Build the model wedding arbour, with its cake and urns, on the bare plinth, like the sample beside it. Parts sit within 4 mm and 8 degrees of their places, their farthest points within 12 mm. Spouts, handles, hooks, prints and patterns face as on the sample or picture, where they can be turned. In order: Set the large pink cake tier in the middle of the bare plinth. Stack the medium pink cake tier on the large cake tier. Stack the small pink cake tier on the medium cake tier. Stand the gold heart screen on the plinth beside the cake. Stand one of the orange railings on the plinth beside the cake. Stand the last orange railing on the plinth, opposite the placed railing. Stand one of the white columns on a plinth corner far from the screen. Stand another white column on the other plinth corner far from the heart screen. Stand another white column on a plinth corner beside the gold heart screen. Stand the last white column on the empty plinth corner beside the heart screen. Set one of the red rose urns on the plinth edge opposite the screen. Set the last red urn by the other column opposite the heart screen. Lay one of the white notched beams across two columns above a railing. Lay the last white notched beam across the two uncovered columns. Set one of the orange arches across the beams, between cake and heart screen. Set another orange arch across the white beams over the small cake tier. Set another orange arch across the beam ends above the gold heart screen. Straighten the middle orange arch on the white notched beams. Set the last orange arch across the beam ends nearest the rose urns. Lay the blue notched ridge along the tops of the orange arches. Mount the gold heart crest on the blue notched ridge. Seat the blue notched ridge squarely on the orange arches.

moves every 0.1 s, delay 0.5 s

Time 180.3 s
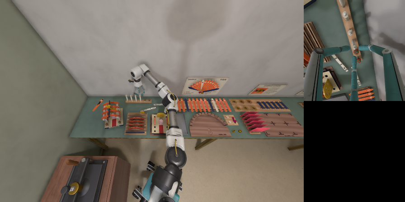C553 R468708424500600506570496571029t500479699i518510699m482510699e535659364 E441553

R500510498t500504500i496498500
R500505498t500504500i496498500m504498500
R500501498t500504500i496498500
Rt500504500i496497500m504498500
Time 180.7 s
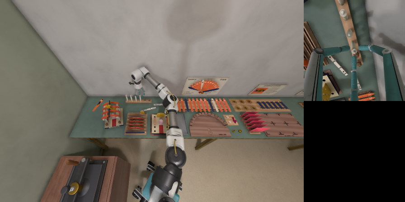C553 R468717424500600506570495571029t500479699i518510699m482510699e537663364 E441553

Rt500504500i496497500m504498500
Rt500499500i500499500m500500501
Rt500505498i492495496m507496497
Rt500511496i484491493m515491494
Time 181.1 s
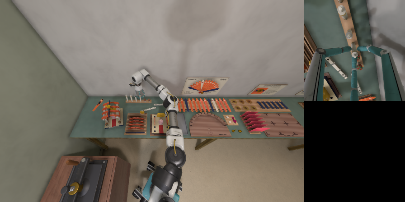C553 R468721424500600506570496571018t500484699i513508699m486508699e537664364 E441553

Rt500517493i479488490m520488490
Rt500516494i480489491
hold
Rt500514495
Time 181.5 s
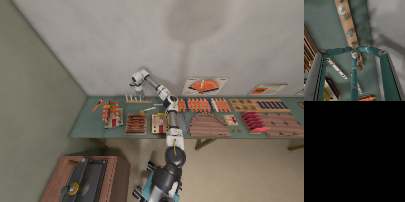C553 R468721424500600506570496571014t500487700i511506700m488507700e537664364 E441553

Rm519488491
hold
hold
R500491498
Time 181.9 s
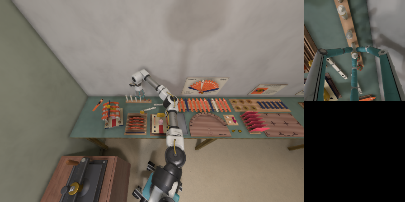C553 R468721424500600506570496571010t500488698i509506699m490506699e537664364 E441553

R501483498
R503474495
R508470489
R516469480
R525470470
R534473460
R540477453
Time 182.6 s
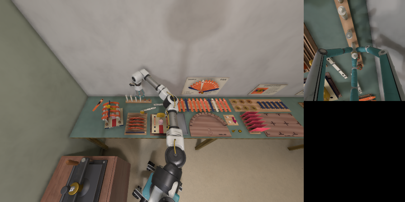C553 R468719424500600506570496571010t500488698i509506699m490506699e537663364 E441553

R543480448500500500500
R544482447
R545483446
R545484446m519487491
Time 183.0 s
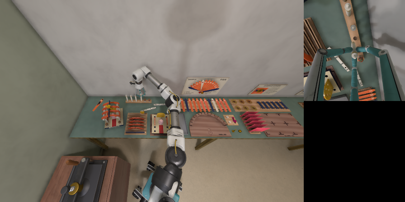C553 R474709417500600507570495571010t500488698i509506699m490506699e547661363 E441553

R545484446
R545484446
R545484446e548494471
R545484446
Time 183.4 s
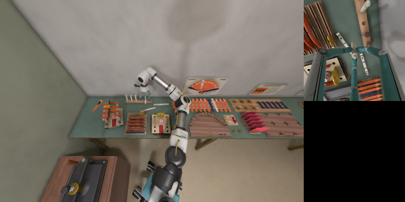C553 R488703401499600508570495571010t500488698i509506699m490506699e566659358 E441553

R544485446e546490464
R544485447e549479456
R545486447e550469447
R544487447e551462437
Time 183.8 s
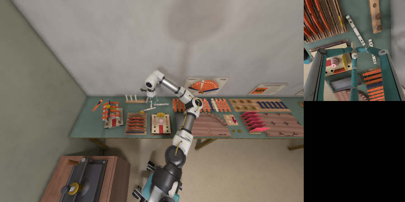C553 R501698386499600508570495571010t500488698i509506699m490506699e580657351 E441553

R541495450e546460431
R536504455e540470433
R529515464
R522523473
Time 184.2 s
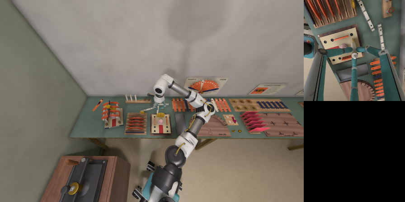C553 R516694369499600508570495571010t500488698i509506699m490506699e596654340 E441553

R515530482
R510534488
R506538492e508513487
R503539495e505516494
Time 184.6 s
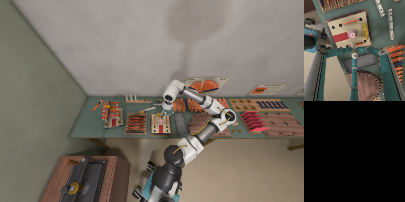C553 R530692353500600508570495571010t500488698i509506699m490506699e611641319 E441553

R501535497m519486490e504515497
R500527498
R500516499
Rt500511496i484491493m516488492
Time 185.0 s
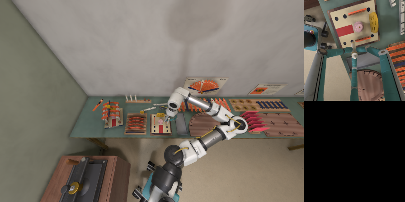C553 R536701346500600507570495571010t500488698i509506699m490506699e618642307 E441553

Rt500509498i487493495m513490494
hold
Rt500510497i488493495
hold
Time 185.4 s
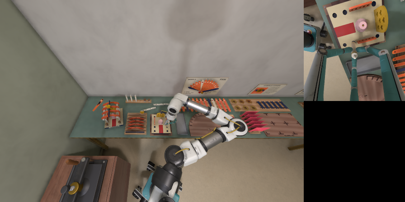C553 R537714345500600507570495571010t500488698i509506699m490506699e619646305 E441553

hold
hold
hold
hold
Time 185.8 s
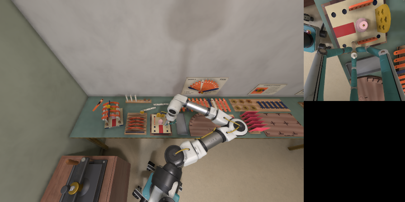C553 R537716345500600507570495571011t500487699i509505699m489505699e619646305 E441553

hold
R499500498
R499501498
R499502498
R500503498
R500503498
R500504499
R500504500
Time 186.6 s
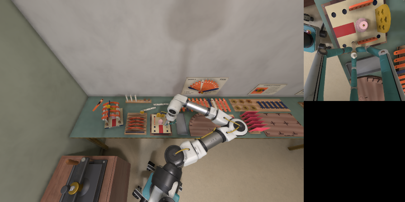C553 R537716345500600507570495571011t500487699i509505699m489505699e619646305 E441553

R500505501t500511496i488492495m515491493
R500507501t500513495i486491494m517490492
R501508502t500515495i484490494m519488492
R500499499i483489493m519488492
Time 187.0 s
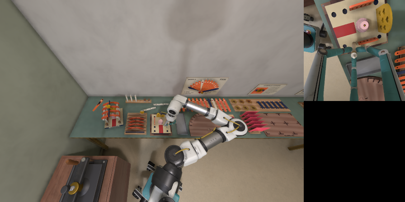C553 R537717344500600507570495571011t500487699i509505699m489505699e619646305 E441553

R500497498m519487492
hold
hold
hold
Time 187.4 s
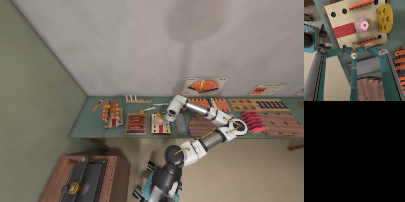C553 R537718345500600507570495571010t500488698i509505698m490505698e619646306 E441553

hold
R500501499t500519493i478487490m523485489
R500502499t500526489i469481484m532480482
R500504500t500527488i468481483m534479481
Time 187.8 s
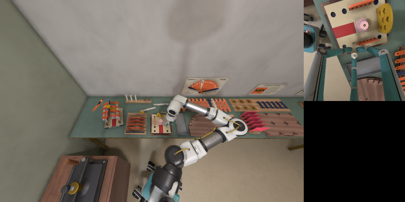C553 R537718345500600507570495571010t500488698i509505699m490506698e620646305 E441553

R500505500
R501507501
R501508501
R501510501
R501510501
Rt500526489i466480481m534480482
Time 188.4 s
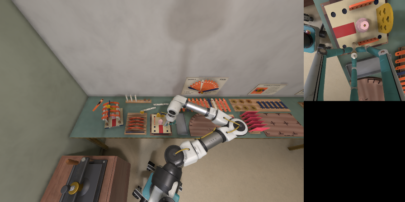C553 R537718345500600507570495571009t500489698i509505698m490506698e619646306 E441553

hold
R500508500
hold
hold
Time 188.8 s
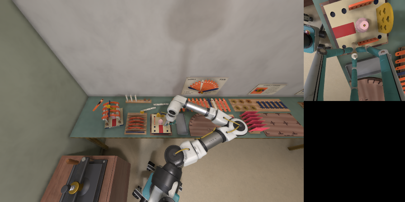C553 R537719346500600507570495571009t500489697i509505698m490506698e620646306 E441553

R499509500t500533485i458475474m542475475
R499511500t500534484i456474472m544474473
R499512501
R499512501t500534484
